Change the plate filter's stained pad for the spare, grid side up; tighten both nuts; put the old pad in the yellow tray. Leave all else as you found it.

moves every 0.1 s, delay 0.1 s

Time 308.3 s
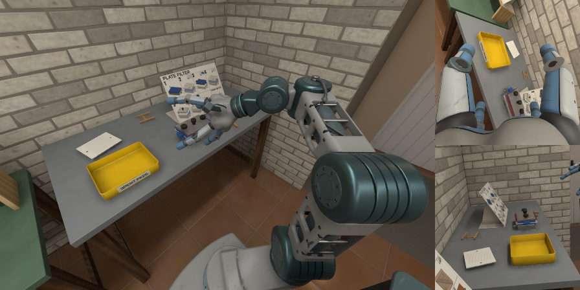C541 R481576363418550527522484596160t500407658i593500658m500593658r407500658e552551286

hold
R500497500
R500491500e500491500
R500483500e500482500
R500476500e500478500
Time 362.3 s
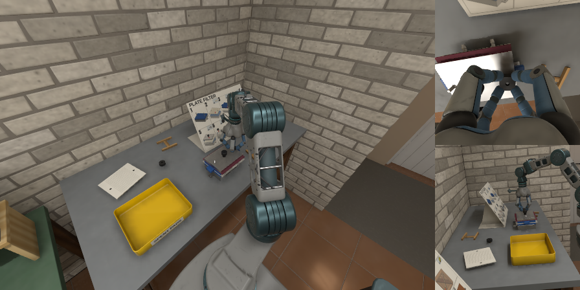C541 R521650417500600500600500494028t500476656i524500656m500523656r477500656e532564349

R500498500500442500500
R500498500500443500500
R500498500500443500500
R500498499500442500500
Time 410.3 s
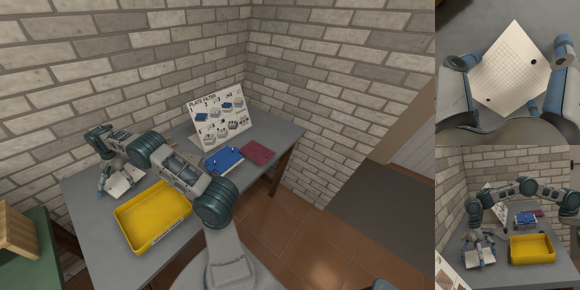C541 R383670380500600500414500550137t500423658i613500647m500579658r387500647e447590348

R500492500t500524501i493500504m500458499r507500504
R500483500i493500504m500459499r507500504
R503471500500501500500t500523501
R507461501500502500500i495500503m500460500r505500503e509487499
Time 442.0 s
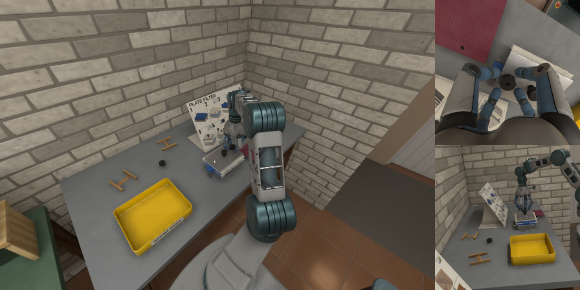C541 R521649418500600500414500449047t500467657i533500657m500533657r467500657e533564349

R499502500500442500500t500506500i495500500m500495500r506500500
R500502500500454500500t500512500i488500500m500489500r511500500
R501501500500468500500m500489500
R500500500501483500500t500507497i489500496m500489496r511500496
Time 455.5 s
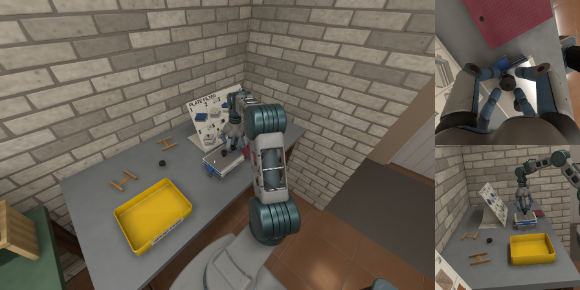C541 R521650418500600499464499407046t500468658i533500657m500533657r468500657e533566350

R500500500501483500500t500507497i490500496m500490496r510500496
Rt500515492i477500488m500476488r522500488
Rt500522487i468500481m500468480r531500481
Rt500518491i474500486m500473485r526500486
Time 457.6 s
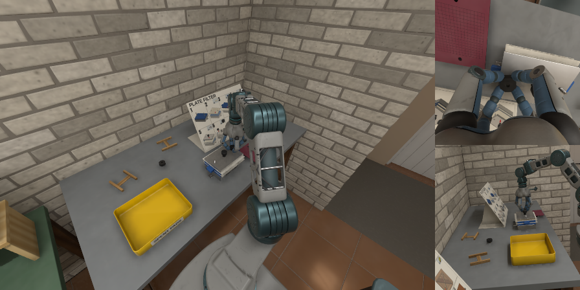C541 R521650418500600500400500491028t500477656i524500656m500524656r477500656e533564350

R500497501500558500500
R500497501500558500500
R500497501500558500500
R500497501500558499500e498498500
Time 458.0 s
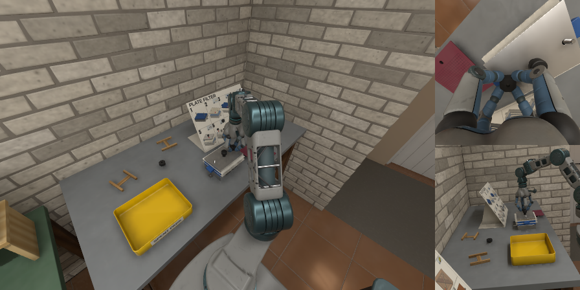C541 R521650418500600499428500570028t500477656i524500656m500524656r477500656e531563350

R500497501500558500500
R500497501501558500500
R500497501500558500500
R501497501500558500500
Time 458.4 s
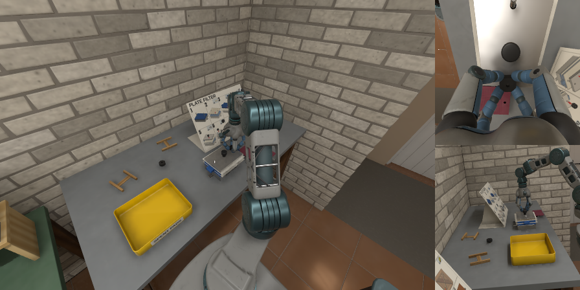C541 R521651417500600500506500600028t500477656i524500656m500524656r477500656e530562350

R501497502500558500500
R501497501501558500500e498499500
R501497501501558500500
R501497501500558500500
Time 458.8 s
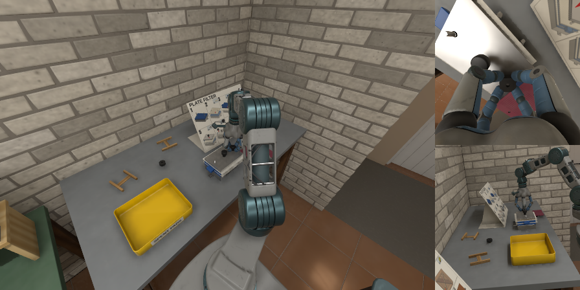C541 R521651417500600500579500561028t500477656i524500656m500524656r477500656e529561350

R501497501500559500500
R501497501500559500500
R501497501501558500500e497498500
R501497501500558500500t500513494i480500490m500479489r520500490
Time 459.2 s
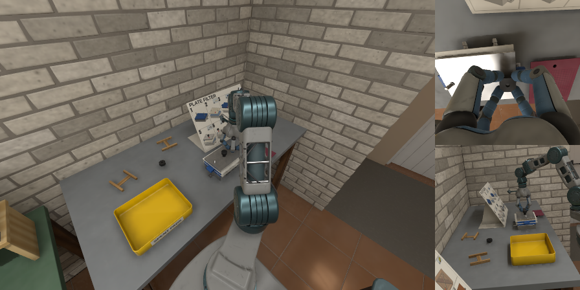C541 R521651418500600499598500479028t500477656i524500656m500524656r477500656e526560350

R502497501500558500500t500499500i501500500m500499500r501500500
R501497501500545499500t500498500i502500500m500502500r498500500
R501497500501522499500t500496500i504500500m500504500r496500500
R501499500500506500500t500493500i507500500m500506499r494500499
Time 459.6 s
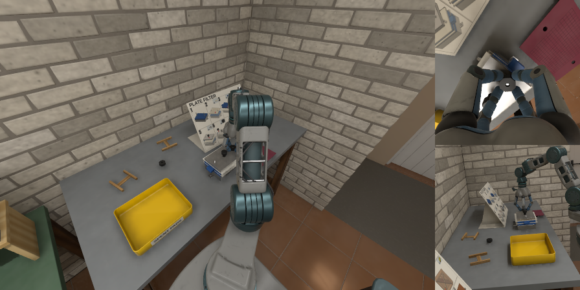C541 R521650418500600500561500420033t500475657i526500656m500527657r473500657e524559351

Rt500492500m500507500r493500499
R500500500500500500500t500494501i505500501m500505501r494500501
Rr497500501
Ri502500501
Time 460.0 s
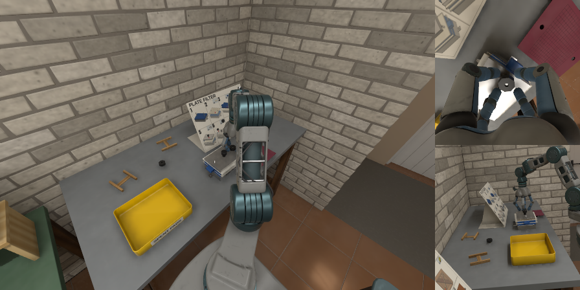C541 R521650418500600500559500419047t500467657i532500657m500533657r467500657e524559351

hold
R499500500
R499501500
hold
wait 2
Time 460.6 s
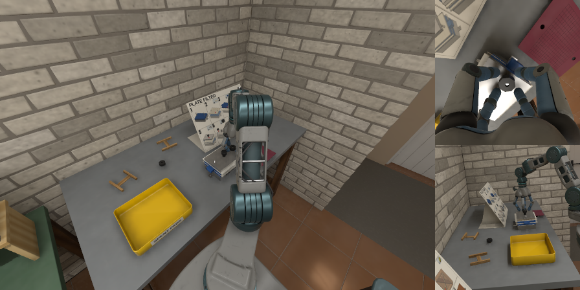C541 R521650418500600500559500419048t500466657i533500658m500533658r467500657e524559351

R499499500500475500500
R499498500500450500500
R500498499500440500500e508503498
R501499499500440500500
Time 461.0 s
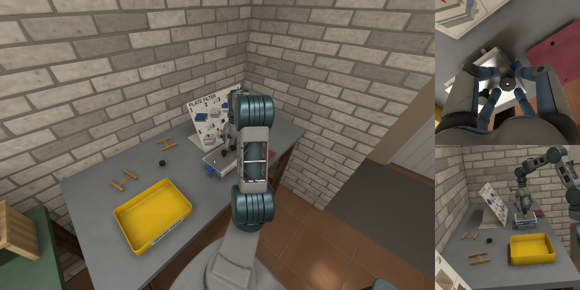C541 R521650418500600500589500455048t500466657i533500658m500533658r467500657e525559351

R501500500500440500500
R499500500500440500500
R499500500500440500500
R501499500500440500500
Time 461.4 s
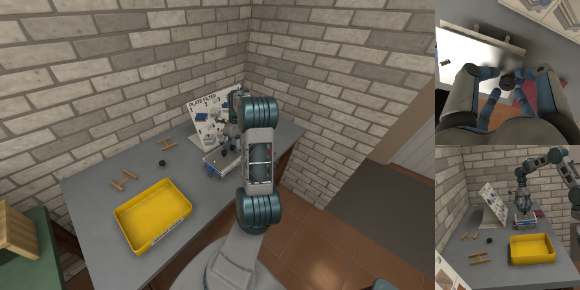C541 R521650418500600500591500541048t500466657i533500658m500533658r467500657e527560350

R500500500500440500500e507504500
R500500500500440500500
R501500500500440500500
R499500500500440500500
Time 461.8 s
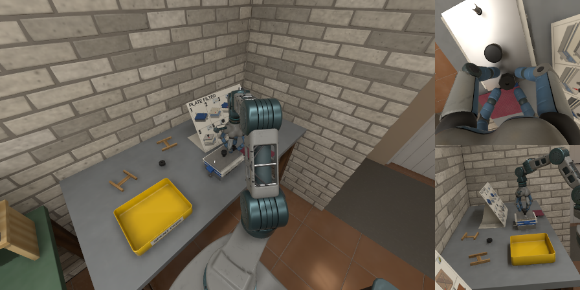C541 R521649418500600500525500597048t500466657i533500658m500533658r467500657e529562350

R499500500500440500500
R500500500500440500500
R501500500500440500500
R500500500500440500500e505505499
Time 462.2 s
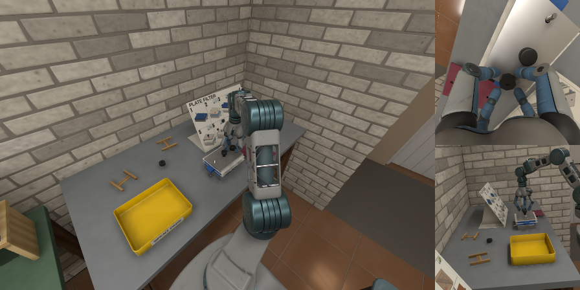C541 R521650418500600500440500580048t500466657i533500658m500533658r467500657e531562350

R499500500500440499500
R500500499500440499500
R499500500500440500500
R500500500500439500500
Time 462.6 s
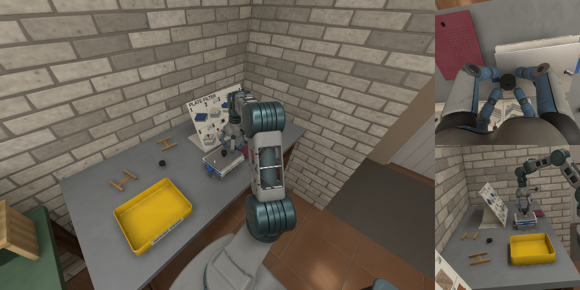C541 R521650418500600500400500503048t500466657i533500658m500533658r467500657e532564350

R501500500500440500500
R500500500500440500500e504504499
R499501500500440500500
R500502499500442500500t500506500i494500500m500494500r505500500
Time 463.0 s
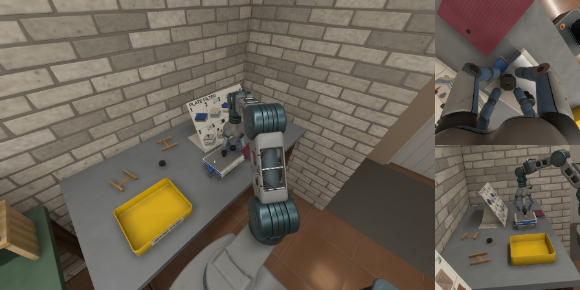C541 R521650418500600499436500423048t500466657i533500658m500533657r467500657e533565350

R500502500501453500500t500512500i488500500m500489500r511500500
R500500500501468500500t500503499i496500499m500496499r504500499
R500499500500484500500t500511495i482500492m500482492r518500493
R500500501500495500500t500519489i470500482m500469482r530500483
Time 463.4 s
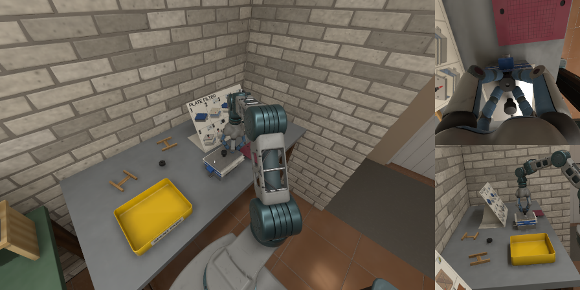C541 R521651418500600500491500400035t500473657i526500657m500527657r473500657e533566349

R500500501t500527485i460500474m500460474r540500474
Rt500524487i462500475r538500475
R500499501500504500500
R500499500500524500500
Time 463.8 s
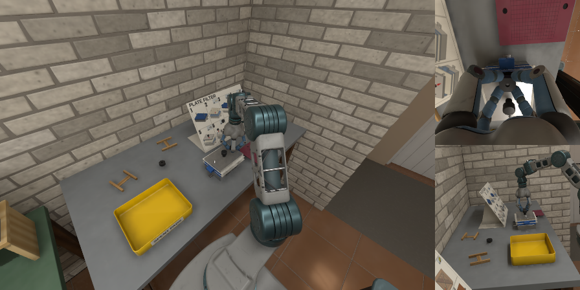C541 R521651418500600500493500400028t500477655i523500656m500524656r476500656e533566350

R500499500501546500500e500500499
R500499501500556500500
R500499501500558500500
R500499501500558500500
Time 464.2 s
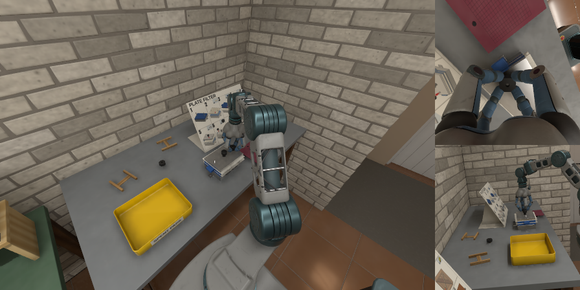C541 R521651418500600499433499426028t500477655i524500656m500524656r476500656e533566350

R500499501500558500500
R500499501500558500500
R500499501500558499500e498499500
R500499501500558500500
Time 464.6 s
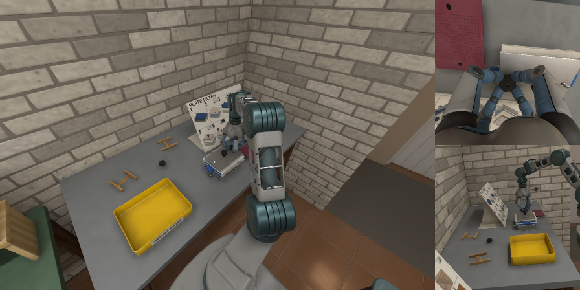C541 R521651418500600500400500502028t500476655i524500656m500524656r476500656e532564350

R500499501500558500500
R500499501500558500500
R500499501500558500500
R500499501500558500500
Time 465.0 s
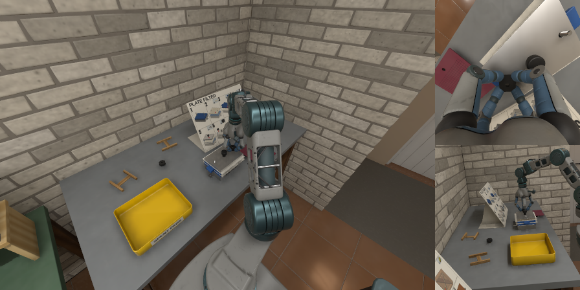C541 R521651418500600500437500577028t500476655i524500656m500524656r476500656e531563350

R500499501500558500500e499499501
R500499501500558500500
R501499501500558500500
R500499501500558500500
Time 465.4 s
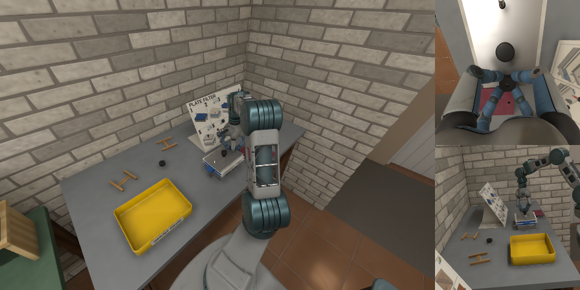C541 R521651418500600500518500598028t500476655i524500656m500524656r476500656e530562350

R500499501500558500500
R500499501500558500500
R500499501500558500500e498499499
R500499501501558500500
